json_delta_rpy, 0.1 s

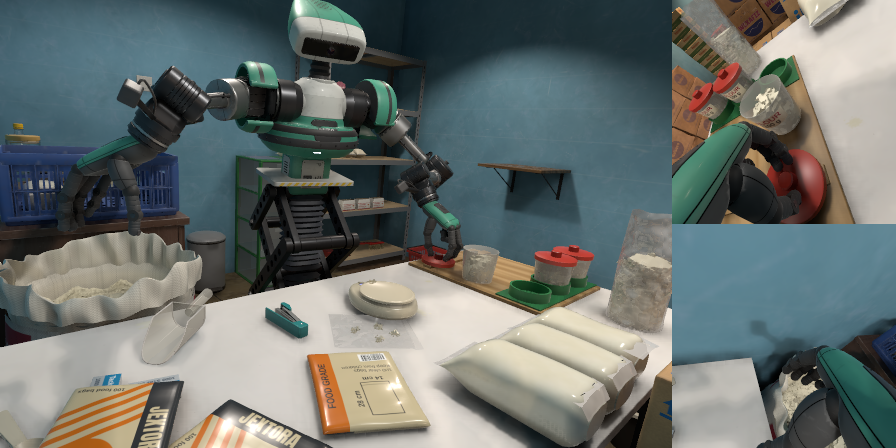R 554 -589 932, 15 -9 -98, -53 -85 -1, 85, tips 15 -3 124, 21 97 126, 4 97 126, -13 98 122, -27 94 107. L 464 172 790, -1 -1 -100, -93 -36 1, 30, tips 15 -26 123, 23 -71 125, 6 -71 125, -10 -40 65, -21 -39 59. Base. Camera 1207 -572 1083, -85 49 -22, 48 87 7

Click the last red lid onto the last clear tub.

{"right": {"grip": 0.89}, "left": {"grip": 0.15, "thumb": {"thumb_x": 0.1, "thumb_y": -0.9, "thumb_z": -0.4}, "ring": {"ring_x": 0.0, "ring_y": 0.0, "ring_z": -1.6}}}
